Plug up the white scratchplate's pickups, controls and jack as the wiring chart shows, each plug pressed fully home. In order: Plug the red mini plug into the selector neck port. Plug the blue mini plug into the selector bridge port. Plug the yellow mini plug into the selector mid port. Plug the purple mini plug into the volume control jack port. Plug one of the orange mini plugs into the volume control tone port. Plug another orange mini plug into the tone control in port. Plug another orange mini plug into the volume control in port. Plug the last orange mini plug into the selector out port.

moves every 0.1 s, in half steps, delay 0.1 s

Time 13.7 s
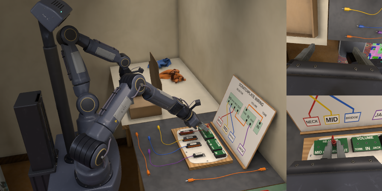C526 R568728598571570511515500401012e479637555 L469698642509600501515500401110e403597620

hold
hold
R499512498
R498516499501500502500
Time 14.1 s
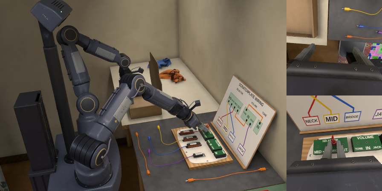C526 R568729598571570511515500401012e479638556 L469698642508600501515500401110e403597620

R498520499
R496520499499500504500
R496522499
R495524497
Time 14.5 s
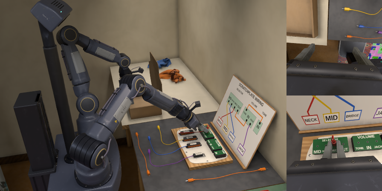C526 R568730598570570510515500401012e479639556 L469698642509600501515500401110e403597620

hold
R495516497
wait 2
R498512499501500502500
R499506498500500500500
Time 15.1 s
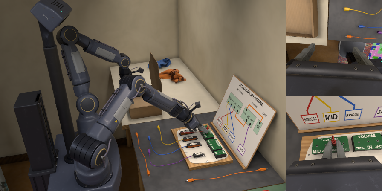C526 R568731598571570511515500401012e479639556 L469698642509600501515500401110e403597620

R500502500
R502498499499500498500
hold
hold
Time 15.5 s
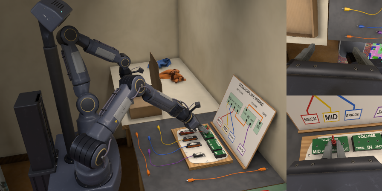C526 R568731598571570510515500401012e478639557 L469698642508600501515500401110e403597620

hold
R502496499
hold
hold
R499500498500500500500
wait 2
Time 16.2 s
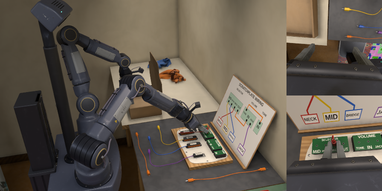C526 R568731598571570510515500401012e479639557 L469698642508600501515500401110e403597620

hold
R499500498499500498510
R499500498500500500506
hold
hold
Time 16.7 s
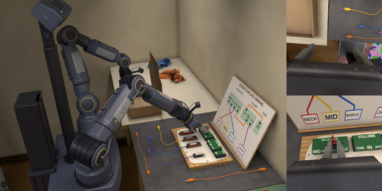C526 R568731598570570511515500401012e478639557 L469698642508600501515500401110e403597620

hold
hold
R493498498501500498500
R482482497
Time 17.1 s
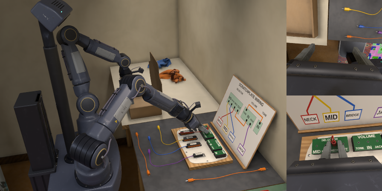C526 R568731598571570511515500401018e479639556 L469698642508600501515500401110e403597620

R467466495
R450452491499504504500
R438456492499512511500
R437468497498524523500
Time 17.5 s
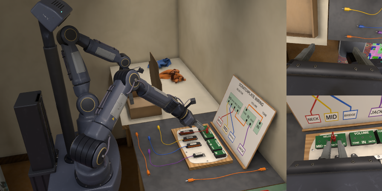C526 R560723597570571510513500401018e473632556 L469698642508600501515500401110e403597620

R437484499497536534503
R440492500501540541500
R438494503504540543504
R440494502506540542500
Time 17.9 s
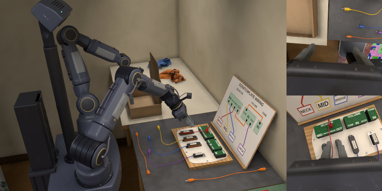C526 R547719597552585495489501401018e475627550 L469698642508600501515500401110e403597620

R440496502509542541500
R440498502514542542500
R440500502515540539500
R440504500517542539500
